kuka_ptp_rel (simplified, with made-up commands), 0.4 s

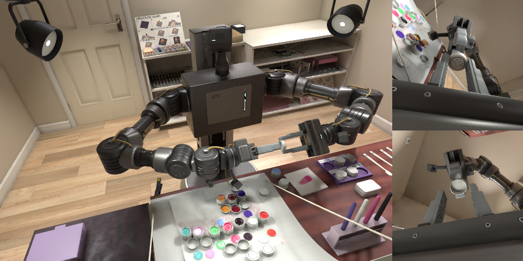R joints 90 43 -86 108 -3 23 46, 534 -19 150, 3 100 0, -70 2 -71, 41. L joints 87 42 -79 104 -11 30 134, 534 25 150, -4 -100 -2, -71 1 71, 30. Torso joints 396. Base. Camera 1029 -355 623, -81 17 -57, 26 96 -8

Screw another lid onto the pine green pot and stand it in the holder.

R: PTP_REL {A1 3.43, A2 6.38, A3 -3.21, A4 4.17, A5 -2.41, A6 -0.38, A7 -20.47}
L: PTP_REL {A1 17.96, A2 -3.17, A3 -9.19, A4 -5.03, A5 -23.65, A6 4.99, A7 -2.31}
L: GRIP(1.2)
SET_torso({t1 3.9})
